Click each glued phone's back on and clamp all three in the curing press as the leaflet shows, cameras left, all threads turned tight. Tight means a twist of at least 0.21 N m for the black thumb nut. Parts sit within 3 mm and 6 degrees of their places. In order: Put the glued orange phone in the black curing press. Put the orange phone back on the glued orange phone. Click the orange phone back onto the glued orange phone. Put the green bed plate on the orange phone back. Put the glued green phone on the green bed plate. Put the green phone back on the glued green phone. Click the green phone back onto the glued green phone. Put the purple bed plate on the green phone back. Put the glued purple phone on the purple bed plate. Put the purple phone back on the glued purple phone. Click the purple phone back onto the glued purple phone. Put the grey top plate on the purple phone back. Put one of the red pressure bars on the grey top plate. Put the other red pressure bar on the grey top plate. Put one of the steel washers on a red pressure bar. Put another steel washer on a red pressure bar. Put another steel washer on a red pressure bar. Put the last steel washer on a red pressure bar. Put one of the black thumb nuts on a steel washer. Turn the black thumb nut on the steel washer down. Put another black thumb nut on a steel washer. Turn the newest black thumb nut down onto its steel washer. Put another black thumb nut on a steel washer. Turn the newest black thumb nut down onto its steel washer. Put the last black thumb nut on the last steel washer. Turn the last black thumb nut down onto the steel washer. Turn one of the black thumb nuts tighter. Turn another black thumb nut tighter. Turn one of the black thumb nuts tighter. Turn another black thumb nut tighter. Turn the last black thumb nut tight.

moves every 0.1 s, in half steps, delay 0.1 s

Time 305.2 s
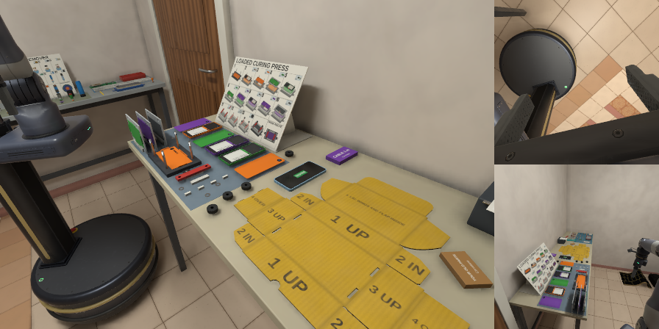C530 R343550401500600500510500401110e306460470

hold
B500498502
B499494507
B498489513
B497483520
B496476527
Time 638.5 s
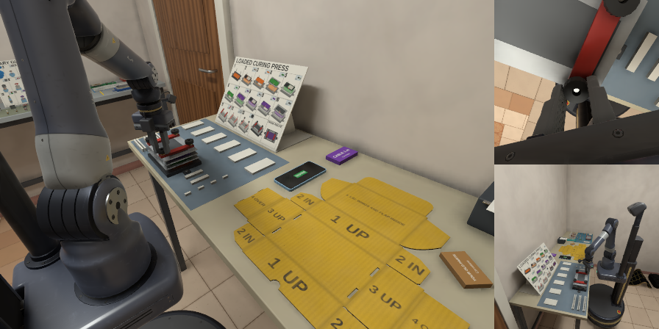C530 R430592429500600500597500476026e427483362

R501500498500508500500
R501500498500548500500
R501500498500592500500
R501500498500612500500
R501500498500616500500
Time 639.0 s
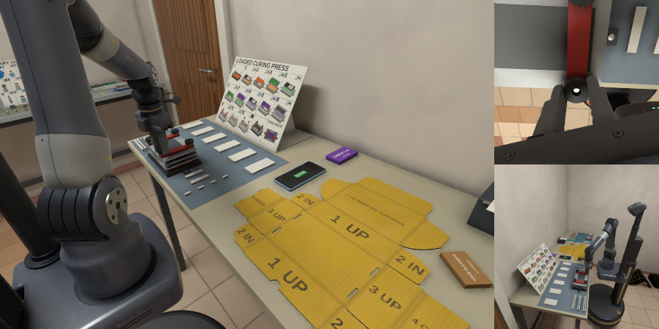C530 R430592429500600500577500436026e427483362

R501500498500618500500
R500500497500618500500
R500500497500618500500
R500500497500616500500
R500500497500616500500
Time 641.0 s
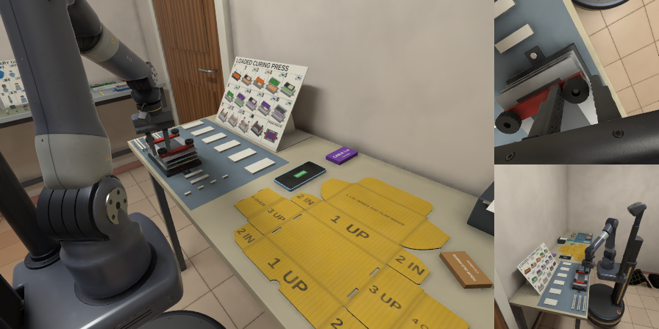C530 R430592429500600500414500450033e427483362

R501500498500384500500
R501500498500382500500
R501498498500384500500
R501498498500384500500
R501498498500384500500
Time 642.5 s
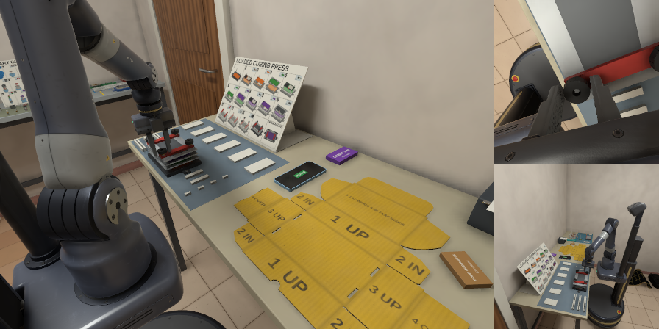C530 R430592429500600500579500561033e427483362

R501498498500384500500
R501498498500386500500
R501500498500384500500
R500500500501384498500
R500498500501382498500
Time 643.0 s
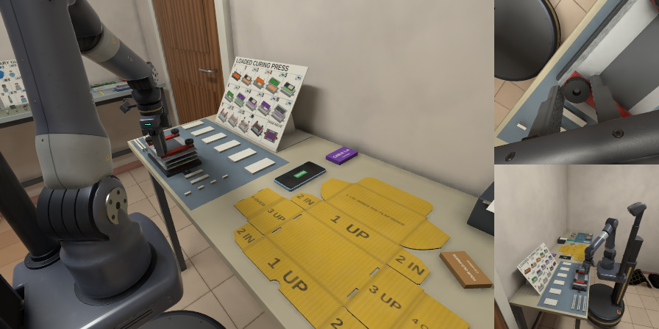C530 R430592429500600500483500598033e427483362

R500498497500392500467
R500500497500434500500
R501500498500478500500
hold
R501500498500508500500
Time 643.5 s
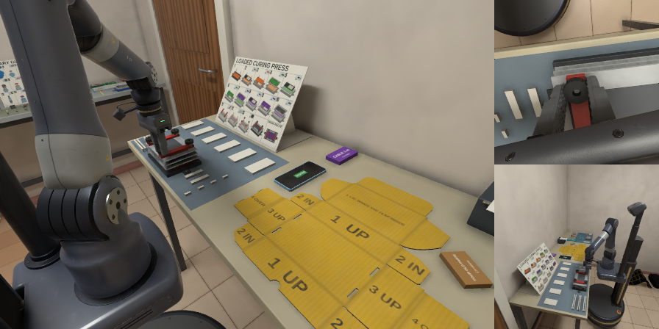C530 R430592429501600500428500569026e427483362

R501500498500548500500
R501500498500592500500
R501500498500612500500
R501500498500618500500
R501500498500616500500
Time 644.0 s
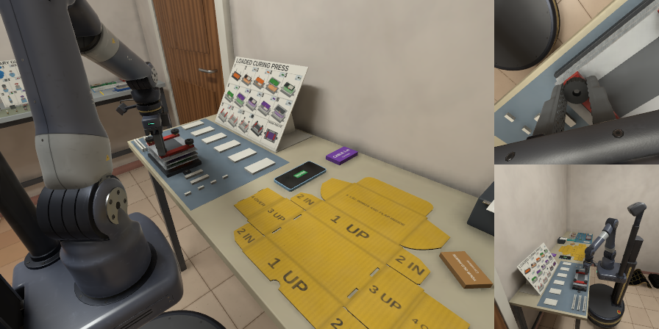C530 R430592429501600500476500597026e427483362

R501500498500616500500
R503500497500616500500
R503500497500618500500
R503500497500616500500
R503500497500616500500
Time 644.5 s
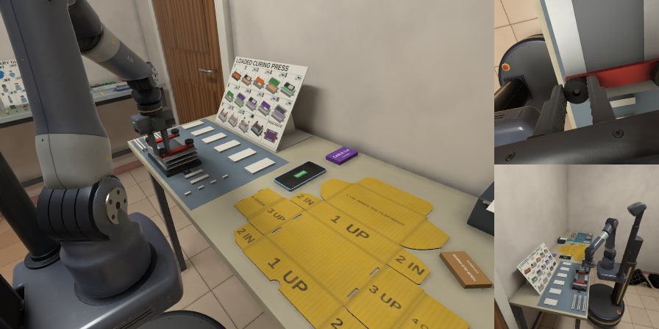C530 R430592429500600500582500557026e427483362

R501500496500618500500
R501500496500618500500
R501500496500616500500
R501500496500618500500
R501500496500618500500
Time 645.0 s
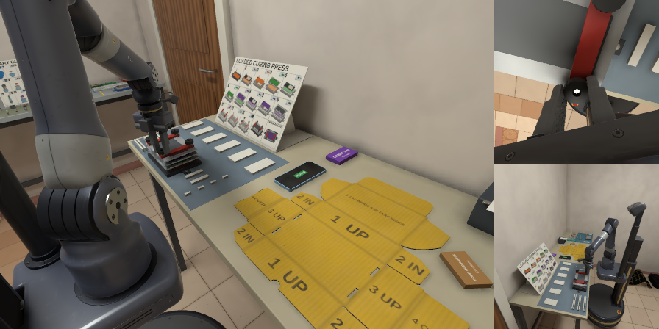C530 R430592429500600500589500455026e427483362

R501500496500618500500
R500500497500620500500
R500500497500618500500
R500500497500618500500
R500500497500618500500
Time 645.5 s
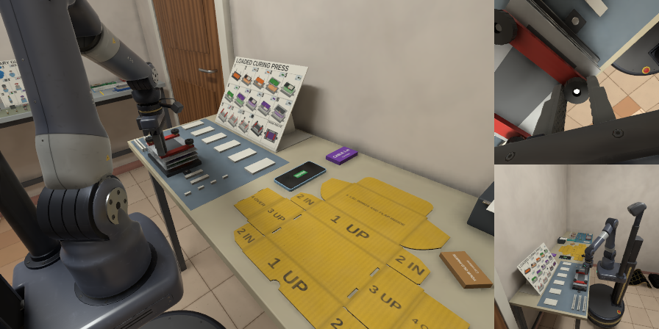C530 R430592429500600501501501400026e427483362

R500500497500618500500
R500500497500620500500
R500500497500620500500
R500500497500610500500
R498500499500570500500
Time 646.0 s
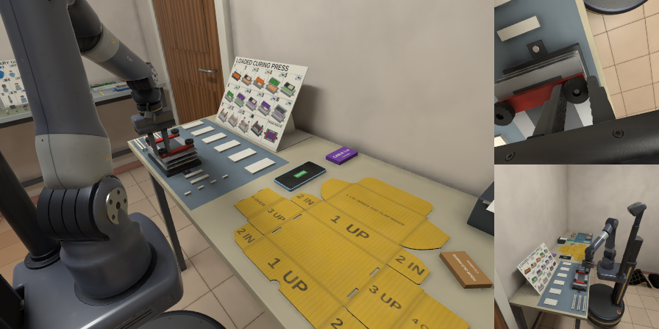C530 R430592429501600501412501453026e427483362

R498500499500526500500
hold
hold
R500500497500500500511
hold
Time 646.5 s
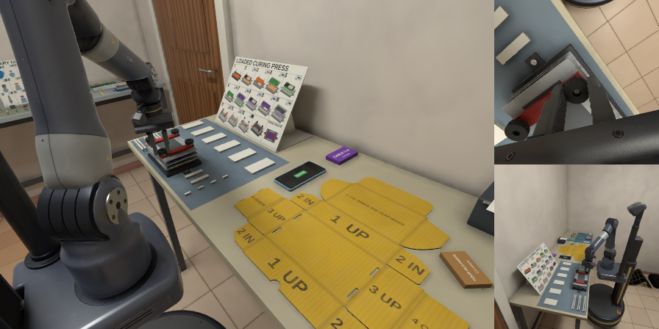C530 R430592429501600501404501472026e427483362

hold
hold
R500496500500492500500
R502484501500454500500
R502470501500416500500
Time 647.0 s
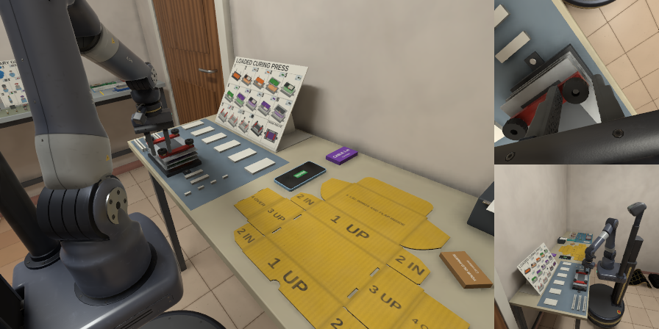C530 R430592429501600500406501466037e427483362

R502466501500396500500
R500470506500394500500
R502476513500392500500
R502482520500392500500
R502488523499392502500
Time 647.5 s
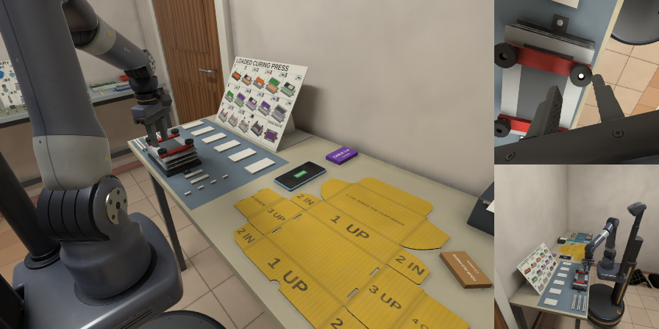C530 R430585431501600501475501403037e427482359

R501492527500394500500
R503496531500392500500
R503498534500392500500
R502500535500392500500
R502500535500394500500
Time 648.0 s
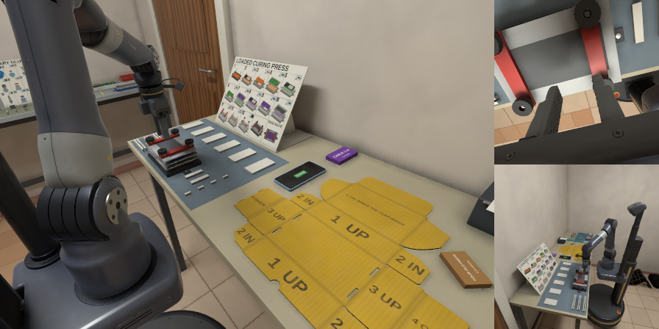C530 R431583440500600500569500427037e427484365

R502500535500392500500
R502498535500392500500
R502498535500394500500
R502500535500394500500
R502500535502392501500
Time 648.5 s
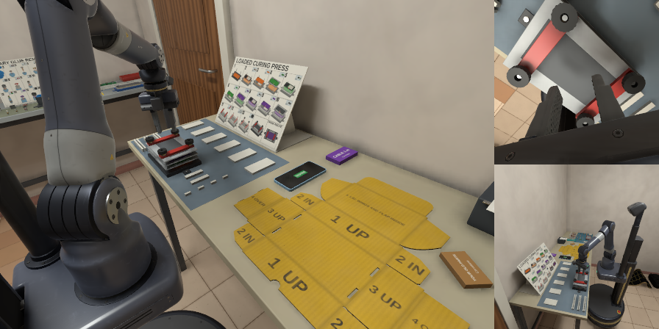C530 R431583450501600500598500519037e428487374

R500498534502394501500
R502498535500392500500
R500498534500394500500
R501502533500394500500
R502504528501394498500
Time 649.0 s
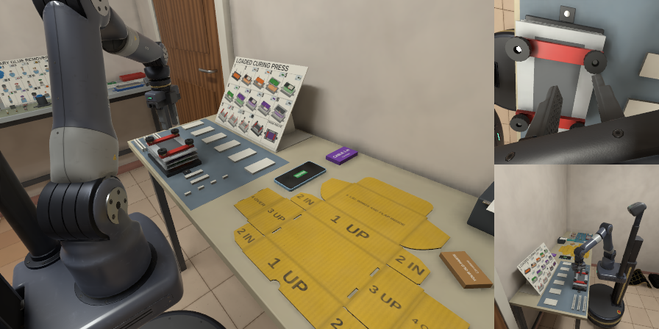C530 R431583459500600500545500589037e428491382

R501508524503394500500
R500512521502392501500
R500518516500392500500
R499524510500392500500
R500528506500394500500
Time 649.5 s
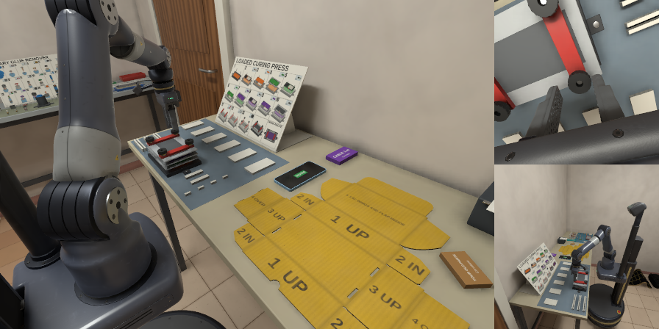C530 R431587466501600500440501580037e428495388

R502530501500400500463
R501518498502436501500
R500504497502478501500
R500500497
R500500497500508500500
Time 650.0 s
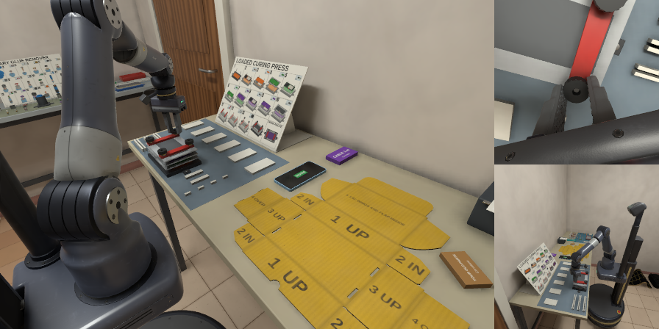C530 R432592467500600500406500534026e428497391

R500500497500548500500
R500500497500592500500
R500500497500614500500
R500500497500616500500
R500500497500616500500
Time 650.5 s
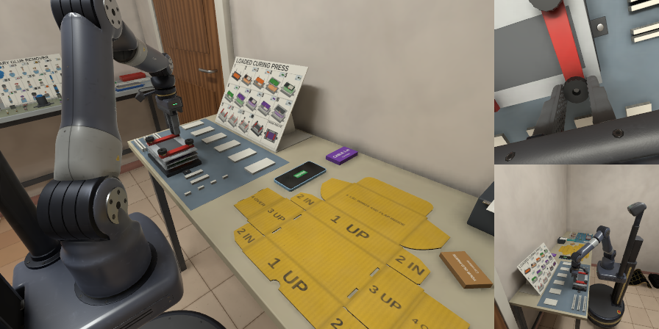C530 R432592467500600500447500585026e428497391

R500500497500618500500
R500500497500616500500
R500500497500616500500
R500500497500616500500
R500500497500616500500
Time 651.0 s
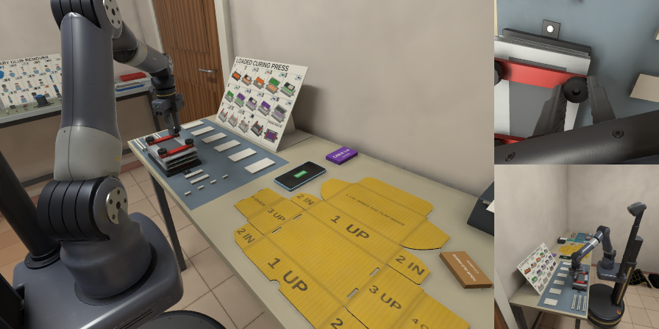C530 R432592467500600500551500586026e428497391

R501500498500616500500
R501500498500618500500
R501500498500618500500
R501500498500616500500
R501500498500616500500
